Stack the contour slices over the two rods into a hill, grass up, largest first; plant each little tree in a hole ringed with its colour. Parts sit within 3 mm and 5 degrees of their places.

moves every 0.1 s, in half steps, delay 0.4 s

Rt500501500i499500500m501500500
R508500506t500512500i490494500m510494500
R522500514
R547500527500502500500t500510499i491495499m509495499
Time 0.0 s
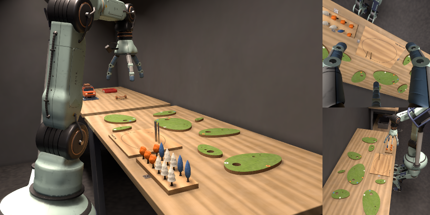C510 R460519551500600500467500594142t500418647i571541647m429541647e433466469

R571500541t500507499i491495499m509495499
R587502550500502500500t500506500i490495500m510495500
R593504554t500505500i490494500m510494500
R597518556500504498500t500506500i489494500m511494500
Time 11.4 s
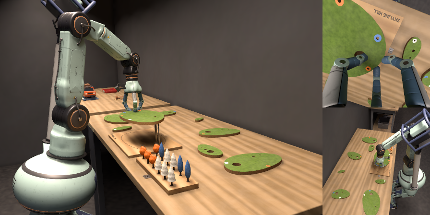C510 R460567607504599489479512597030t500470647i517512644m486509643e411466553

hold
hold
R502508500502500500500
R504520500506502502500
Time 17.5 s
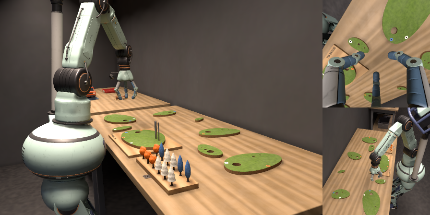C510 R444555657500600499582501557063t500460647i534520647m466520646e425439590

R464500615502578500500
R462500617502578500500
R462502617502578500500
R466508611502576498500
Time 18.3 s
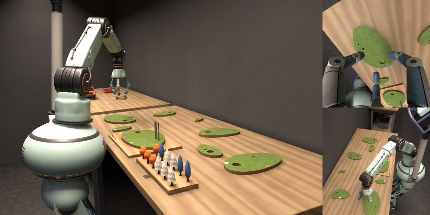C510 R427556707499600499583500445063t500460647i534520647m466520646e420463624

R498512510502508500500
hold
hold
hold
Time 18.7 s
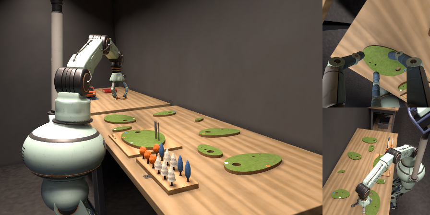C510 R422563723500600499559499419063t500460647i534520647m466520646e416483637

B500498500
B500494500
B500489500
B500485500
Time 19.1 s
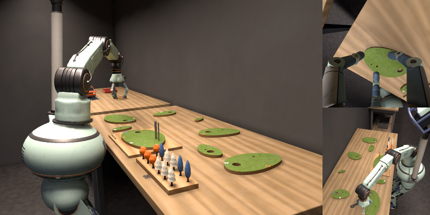C510 R421564723499600500557500418063t500460647i534520647m466520646e416485638

B500480501
B499476501
B499472501
B500469500
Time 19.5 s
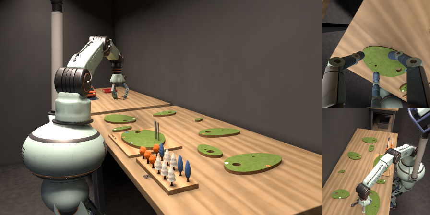C510 R423564720499600500557500418063t500460647i534520647m466520646e417485636

B500467500
B500465501
B499465501
B499464501
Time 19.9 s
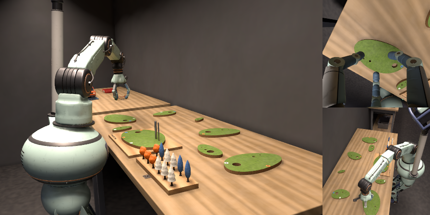C510 R426564710500600500557500418063t500460647i534520647m466520646e421485627

B499464501
B500465501
B500467500
B500469500
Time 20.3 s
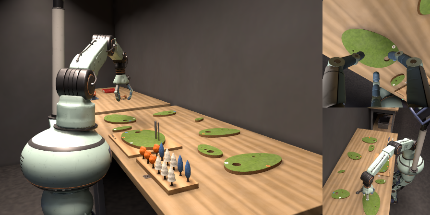C510 R432564696499600500558500418063t500460647i534520647m466520646e426485613

B500472501
B499476501
B499479500
B500484500
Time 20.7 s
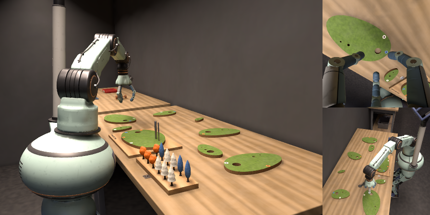C510 R438564682499600500558500418063t500460647i534520647m466520646e432485598

B500489501
B500494500
hold
hold
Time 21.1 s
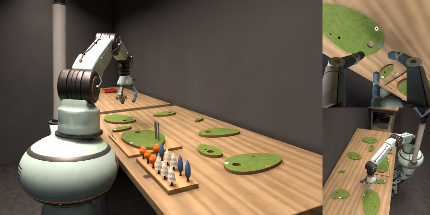C510 R441564672499600500558500418063t500460647i534520647m466520646e436485588

R498516502
R496534502
R496554500502500500500
R498568500
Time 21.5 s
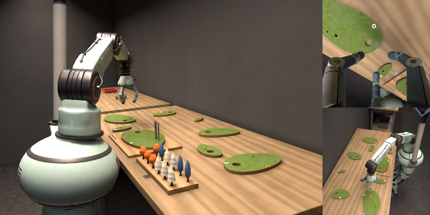C510 R442564670499600500558500418063t500460647i534520647m466520646e438485585

R500572500
R500574500
R500570500
R500564500t500506500i495497500m505497500
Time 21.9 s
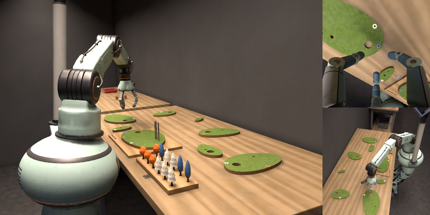C510 R442573671499600500558501418063t500460647i534520647m466520646e437487586

R500548500t500512500i490494500m510494500
R500530500t500512500i489494500m510494500
R500516500t500513500i496497500m510494500
Rt500501500i503501500m510494501
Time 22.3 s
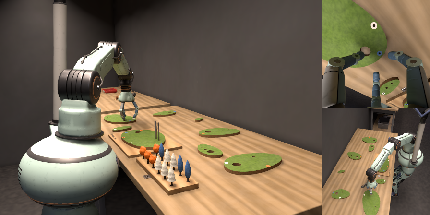C510 R442588671499600500558501418063t500460647i534520647m466520646e438495589

Rt500504498i496496498m502499499
Rt500508496i487490495m506497496
R502500500t500515494i480486492m511494493
R500490500500502502500t500516494i480486492m513492493
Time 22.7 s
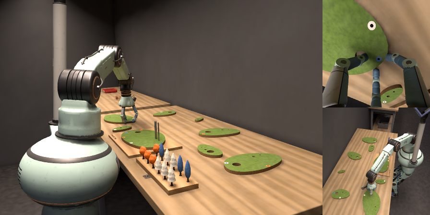C510 R442594671500600501558501418041t500472648i526517647m477513646e438499590

R500476498504506502500i483486492m510493495
R502460498506510504500t500516494i492487495m507493496
R502450498508512506500i495487496m506492496
R500454500508512506500t500512496i502490499m499495500
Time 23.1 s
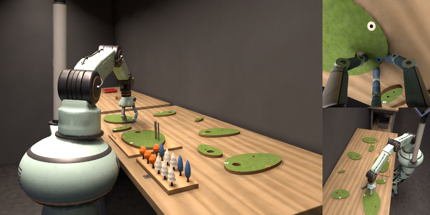C510 R442594671499600501558501418034t500472646i521517646m483511644e438499590

R500464500506510504500t500514495i500489498m500493499
R500482500t500517493i498488497m501492498
Rt500519492i495487496m502490497
Rt500518492
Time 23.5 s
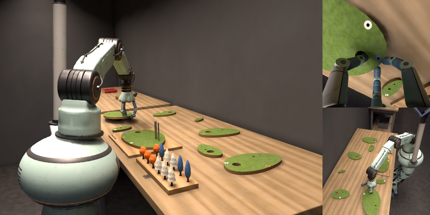C510 R442585671496600506551507414029t500472647i516515644m486511643e439491587

R500500500502500500500t500518493i496487496m501490497
hold
hold
R502484494500494502500i497487497m500490498
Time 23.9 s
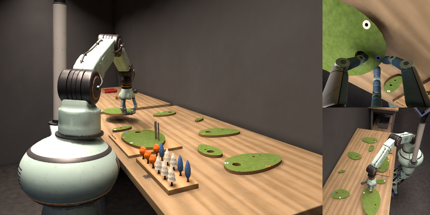C510 R442582671496600507548509413029t500471647i517514644m486510643e439487586

R504466488500486502500
R510444476502470500500t500518492i498487497
R513430462502454500500
R515434452500442502500t500519492i500487497m499490498
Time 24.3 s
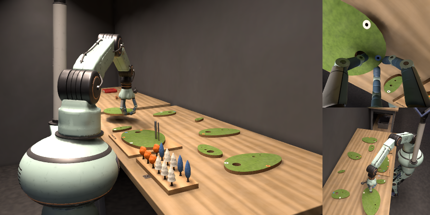C510 R442581670496600508549509413029t500471647i517514644m486510643e439486585

R517450446498436502500
R519472446500432500500
R517492446500432500500
R517500446500434502500i500486497
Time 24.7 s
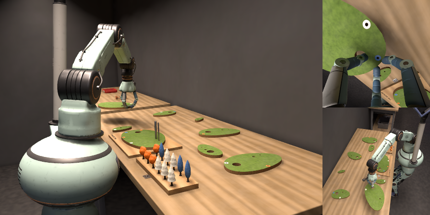C510 R444569664493600508570510429029t500470647i517513644m486509643e441476580

R517500446498434502500
R517498446498432500500
R517498446500432500500
R517500446500434500500
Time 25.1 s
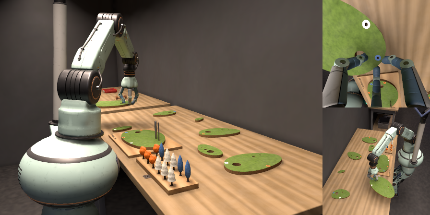C510 R448564652491600503596510473030t500470647i517513644m486509643e444466572

R517500446498434500500
R517500448498434502500
R517500448498434502500
R517498446498434500500i500487498
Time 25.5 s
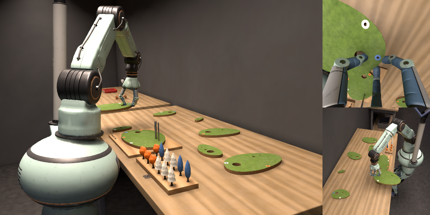C510 R452564640491600499597509524030t500470647i518513644m486509643e446460567

R517498444498432500500
R515500446498432500500
R517500446500432500500
R517498446500434500500
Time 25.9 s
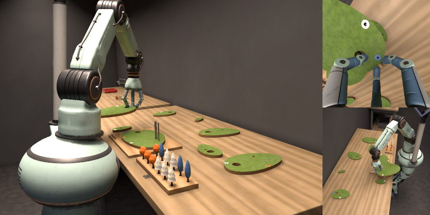C510 R456564628493600494573509568030t500470647i518512644m486509643e447455561

R517498446498434500500
R515500448498438500500
R513500456498444500500
R509498466498458500500
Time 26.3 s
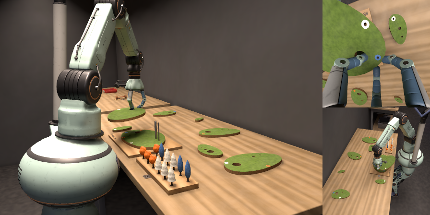C510 R460564615497600492530508595030t500470647i518512645m486510643e448449554

R506498478498474498500
R504500490498488498500
R500500498498496500500
R500500500
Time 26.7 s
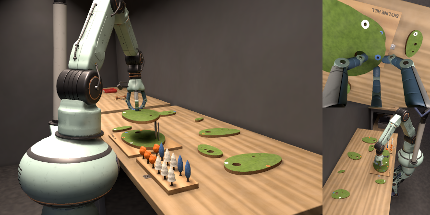C510 R463564605501600492486509599030t500470647i518512645m486510643e448445548

hold
hold
hold
R500504500498504500500
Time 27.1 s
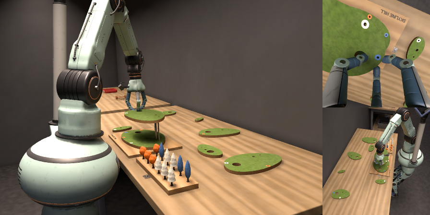C510 R464564603502600491478509597030t500470647i518512645m486510643e448444546

R502508500500508500500
R502510500
R500508500
R500504500
hold
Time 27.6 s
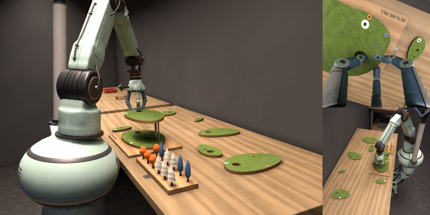C510 R464565603502600491480509597030t500470647i518512645m486510643e448444546

R500500500
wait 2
R500504500
R502508500
R502514500
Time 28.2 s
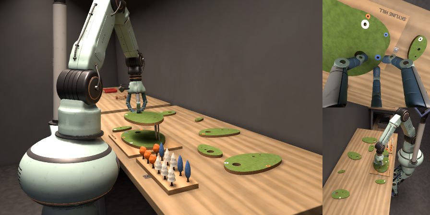C510 R464566603502600491481509598030t500470647i518512645m486510643e448444547

R500516500
R500514500
R500510500
hold
hold
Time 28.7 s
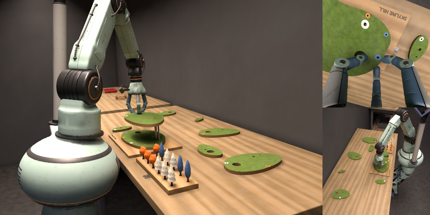C510 R465568603502600491481509598030t500470647i518512645m486510643e449445548

hold
R500508500502500500500
R500518500504500502500
R500530498506500502500
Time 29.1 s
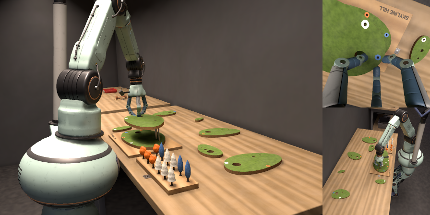C510 R465571603502600491481509598030t500470647i518512645m486510643e449446549

R498540498508500502500
R498544498508500502500
R500542498508500500500
R500540500t500520492i498487496m498490499
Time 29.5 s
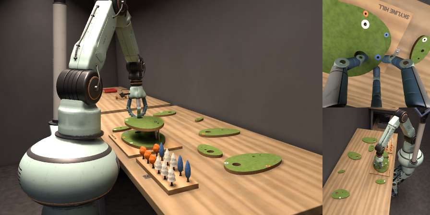C510 R465573603501600494481506598030t500470647i519512645m486509643e450447550

R500536500502500500500
R500526500
R500518500t500515494i496494497m500493498
Rt500505498i499497499m500498499
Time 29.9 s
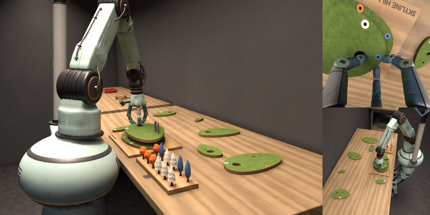C510 R464583602500600499481501598030t500470647i519512645m486509643e452450553

Rt500499500i501500500m500500499
Rt500496500i503501500m498501500
Rt500495500i505502500m496502500
R500500500t500490500i514506501m484508502
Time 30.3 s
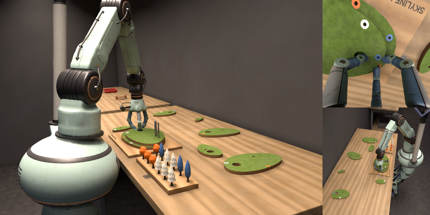C510 R464588602500600499481501598031t500471647i518513645m485510644e453453557

Rt500493500i512505501
Rt500498500m488506502
hold
hold
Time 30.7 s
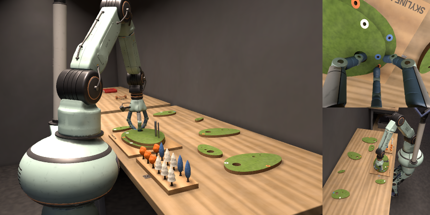C510 R464588602500600500481500598039t500466647i522515645m482512644e453453557

hold
hold
R500484500
R502466500
R506444494500498500500
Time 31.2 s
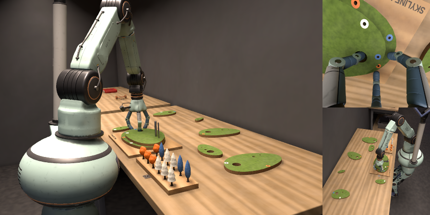C510 R464588603500600500481500598060t500462647i532519646m468519646e453453557

R516426486
R537418467500494500500
R559424447500488500500t500494500i505503501m494503501
R577448430500484502500t500482500i516509501m484509501
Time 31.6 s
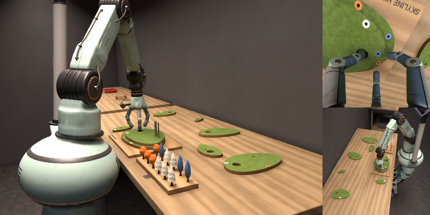C510 R465583602500600500481500598060t500462647i533519646m468519646e452451554

R584474422498484500500t500472500i525514500m475514500
R588490420498484500500t500466499i531518499m469518499
R588498418498484500500t500476500i525514499m475514499
R588500418498484498500t500485500
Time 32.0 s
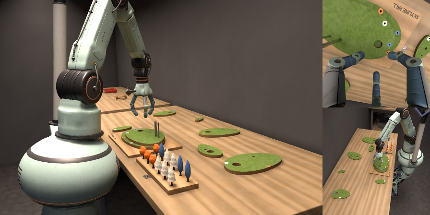C510 R475566594500600501474499597066t500459647i535521647m465520647e451442540

R588500420500482498500t500494500
R590502420500482498500t500497499
R590502418498484498500
R588502420498484498500
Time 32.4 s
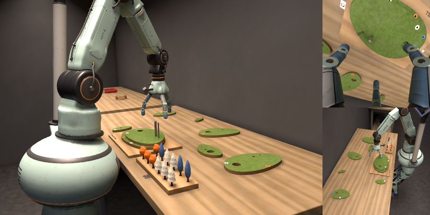C510 R494564576499600501463499593141t500422647i568540647m432539647e456439530

R590502420498484498500
R590502420498484500500
R590502418498482500500
R588502418498482498500
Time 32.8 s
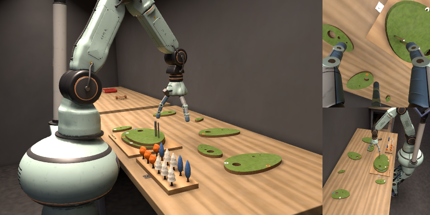C510 R514564559499600501451499587142t500418646i571541647m429541647e463440524

R588502420498484498500
R588502420498484498500
R590502420500484498500
R590502420500484498500
